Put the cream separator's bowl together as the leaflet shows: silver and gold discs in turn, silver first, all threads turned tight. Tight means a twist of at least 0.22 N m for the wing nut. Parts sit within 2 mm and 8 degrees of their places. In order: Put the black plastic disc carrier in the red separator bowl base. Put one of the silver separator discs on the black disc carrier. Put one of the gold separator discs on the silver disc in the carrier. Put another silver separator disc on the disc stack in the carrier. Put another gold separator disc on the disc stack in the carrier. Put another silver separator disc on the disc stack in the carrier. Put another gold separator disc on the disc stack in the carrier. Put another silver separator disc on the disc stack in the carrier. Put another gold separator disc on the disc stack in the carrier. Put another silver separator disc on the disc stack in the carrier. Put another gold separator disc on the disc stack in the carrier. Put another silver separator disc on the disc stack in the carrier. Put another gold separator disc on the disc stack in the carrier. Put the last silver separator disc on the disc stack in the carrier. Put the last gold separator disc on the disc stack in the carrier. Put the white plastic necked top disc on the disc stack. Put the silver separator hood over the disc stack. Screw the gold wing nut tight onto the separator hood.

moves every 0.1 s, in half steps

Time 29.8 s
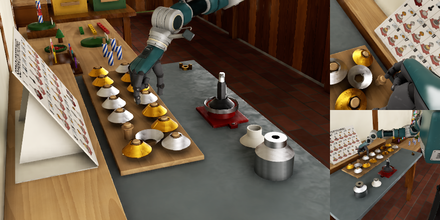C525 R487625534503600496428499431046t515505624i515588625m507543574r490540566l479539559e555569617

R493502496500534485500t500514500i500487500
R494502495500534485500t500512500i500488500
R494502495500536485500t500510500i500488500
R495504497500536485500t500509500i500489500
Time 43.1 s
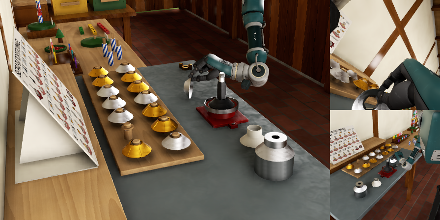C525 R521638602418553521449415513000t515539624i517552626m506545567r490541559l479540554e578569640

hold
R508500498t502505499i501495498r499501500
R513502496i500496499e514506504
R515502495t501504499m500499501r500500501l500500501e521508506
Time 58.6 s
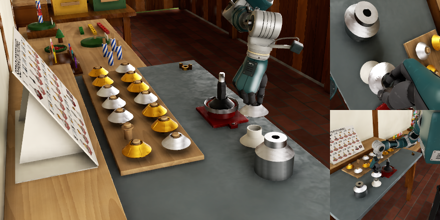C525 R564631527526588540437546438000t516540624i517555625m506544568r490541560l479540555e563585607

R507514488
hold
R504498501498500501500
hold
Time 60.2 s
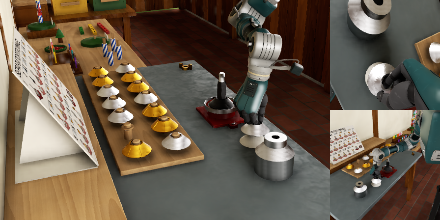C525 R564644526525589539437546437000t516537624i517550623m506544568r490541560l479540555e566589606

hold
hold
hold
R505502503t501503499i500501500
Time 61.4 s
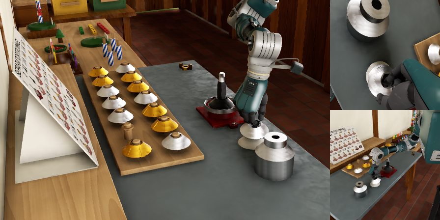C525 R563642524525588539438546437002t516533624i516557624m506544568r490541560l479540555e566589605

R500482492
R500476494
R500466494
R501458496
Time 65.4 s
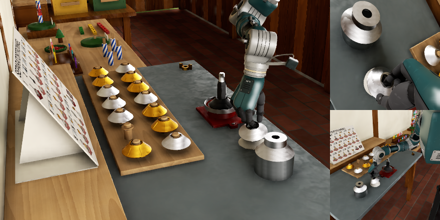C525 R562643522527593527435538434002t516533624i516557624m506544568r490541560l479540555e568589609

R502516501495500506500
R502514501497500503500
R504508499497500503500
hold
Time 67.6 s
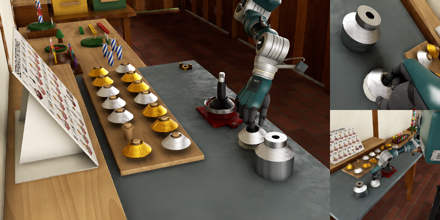C525 R563645522510599510431514430012t515528624i515566626m507544574r490540566l479539560e573587618

R497486490
R497484490
R496478489
R496470489
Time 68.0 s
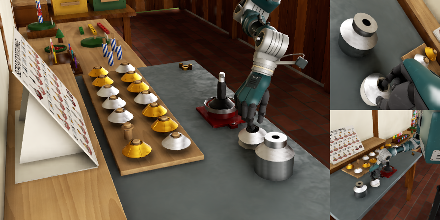C525 R561641520510599510431514430012t515528624i515566626m507544574r490540566l479539560e572587616

R500460494
R501454498
R504458499
R502466499
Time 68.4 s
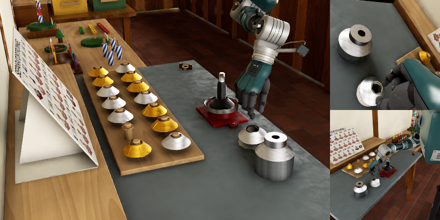C525 R561633519510599510431514429012t515528624i515566626m507544574r490540566l479539560e570586615

R502480499
R502492499
hold
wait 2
Rt500496501i500506501m499500504
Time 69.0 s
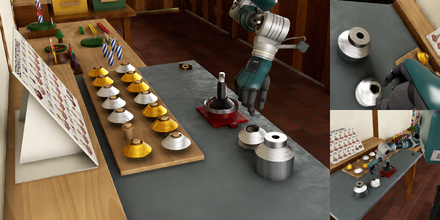C525 R561631519510599510431515429012t515528624i515566626m507544574r490540566l479539560e569585615

Rt500484502i501518502m499501519
Rt500470501i504529501m497528544
Rt500466498i507532498m498552545
Rt500474496i506523496m500554529
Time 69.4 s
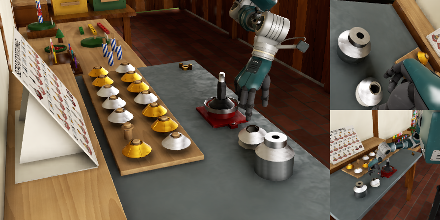C525 R561631519510599510431515429049t515507627i517589628m504554608r490540566l479539560e569585615

Ri505512497m503539508
Rm502519501
Rm501509500
hold
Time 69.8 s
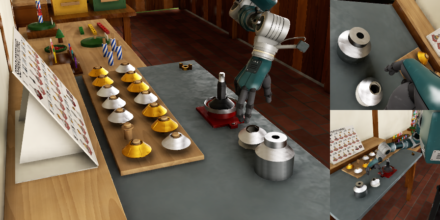C525 R561631519510599510431515429096t515488623i523606624m506606626r490540566l479539560e569585615

hold
Rt500503501i500497501m500497500
R502500499501504502500i500498501m500497500
R502502499501510502500
R501506498503520503500t501501501
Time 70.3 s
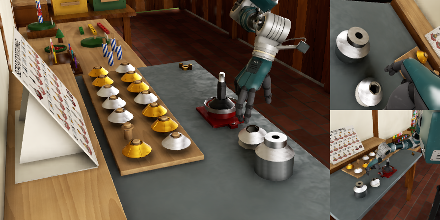C525 R561631519510599510428514432096t514490623i523604625m506604625r490540566l479539560e570587615

R501510498504526505500
R501512496506530506500
R499512496507534508500
R499512496507534508500
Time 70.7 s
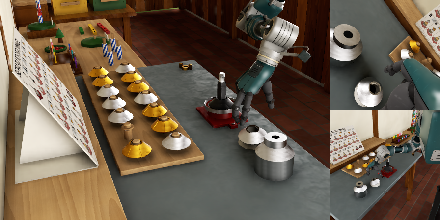C525 R560634519508599512414513450096t515490624i523603625m506604625r490540566l479539560e574593608

R501512496506534506500e516526464
R499510496506534506500
R499510496506534506500
R501512496506534506500
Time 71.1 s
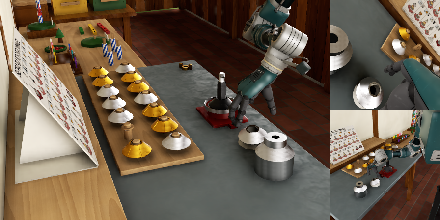C525 R559636518508599515404511475096t515490624i523603625m506604625r490540566l479539560e578599600

R501512496507534508500
R499512496506532506500
R499510496506530506500
R499506498504522505500
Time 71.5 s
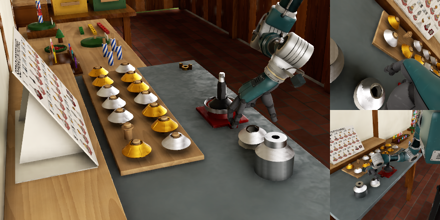C525 R559639517507598517400508497096t515490624i523603625m506604625r490540566l479539560e583604592

R501504498503514503500
hold
hold
hold
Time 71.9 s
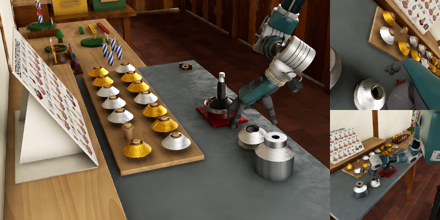C525 R559640517507598518400506506096t515490624i523603625m506604625r490540566l479539560e584605589

R502508501t500505501i500497500m500495500
R504520501499500498500
R505528503
R504530505
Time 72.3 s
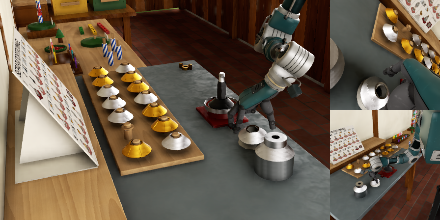C525 R559643517508598518400507506087t515495625i523596627m506599625r490540566l479539560e585605590

R504530505
R504528505500500500500i501505498e500498508
R506524505t500504501m500497500l500500499
R504520505t500500499i501506498m500499500l500500499
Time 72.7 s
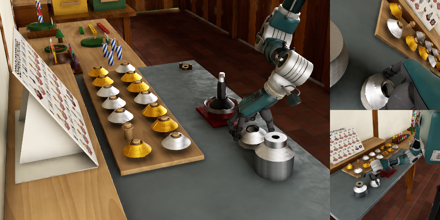C525 R559650518508598518400507506085t515497625i523596627m506598625r490540566l479539560e586605592

R505512503t500499499i500503498l500500499
Ri500503498m500501500l500500501
Rl500500501
Ri501504498
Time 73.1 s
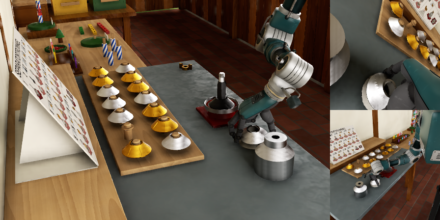C525 R560651518508598518400507506086t515495624i523595627m506598625r490540566l478539560e587605592

Ri501504498
Rt500503501i501509498m500497500
Rt500507501m500495500
Rt500506500
Ri500504499m500495500
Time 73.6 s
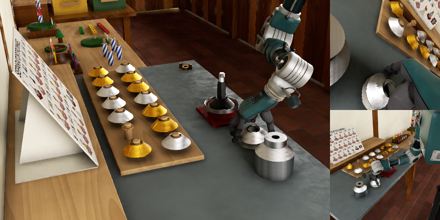C525 R560651518508598518400507506082t516500625i524602626m506594625r490540566l478539560e587605592

Rt499503499m500495500
Rt500503500i499500500m500498500l501500500
Ri500498501r500500499l501500498
Rt500503501i500497501m500499500r500500498
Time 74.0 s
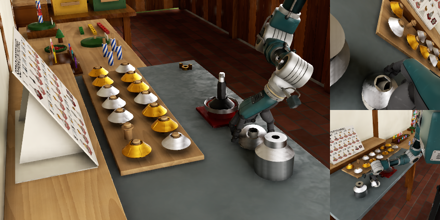C525 R560651518508598518400507506078t515504624i523602625m506590625r490540566l479539560e587605592

Rt500502500l500500498
Rt500501500i500498500r500500501l500500501
Ri500493499
Ri500492499
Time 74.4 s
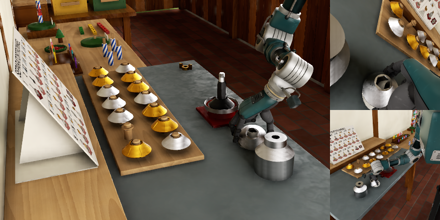C525 R560651518508598518400507506073t515505625i524597626m506589625r490540565l479539559e587605592

Ri500492499
Rt500503500i500505500m500498500l500500499
Rr500500498
Rt500506500i500504500m500497500l500500498
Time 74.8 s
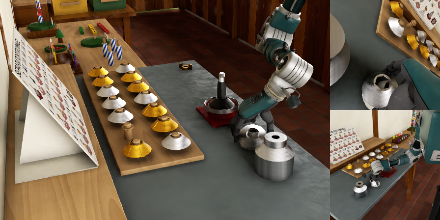C525 R560651518508598518400507506072t515506624i524598626m506588625r490540565l478539559e587605592

Rt500502500i500499500m500499500r500501498
hold
Rt500496500i500496500m501502500r500500502l501500502
Ri500495500
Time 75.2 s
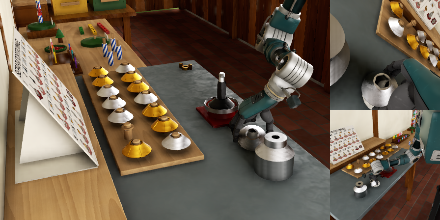C525 R560651518508598518400507506069t515508624i524597626m506587625r490541564l478539558e587605592

hold
Ri500495500
R502498499t500496500i500499500m500504500
Rt500491500i500506500m500509500
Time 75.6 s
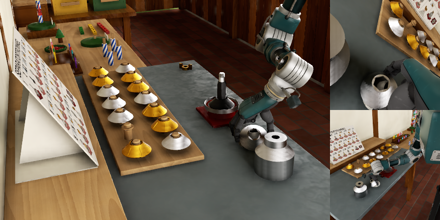C525 R559651518508598518400507506072t515504624i524592625m507589625r490540566l479539560e587605592

Rt500484499i500512500m500514500
Ri500512499m500512500
Rt500493499i500506499
Rt500499500
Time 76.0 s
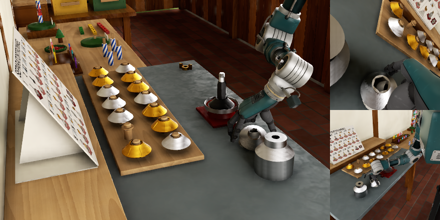C525 R559651518508598518400507506096t515488623i524605625m507604626r490540566l479539560e586605592

hold
hold
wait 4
R502496501
R502488499
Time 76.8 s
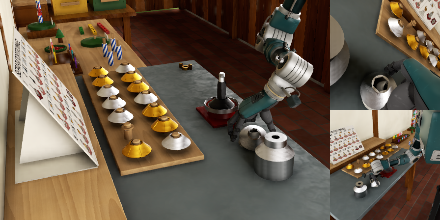C525 R559651518508598518400507506096t515489623i524605625m507604626r490540566l479539560e586605592

R502476499
R503466497
R504462499
R504466499500494500500
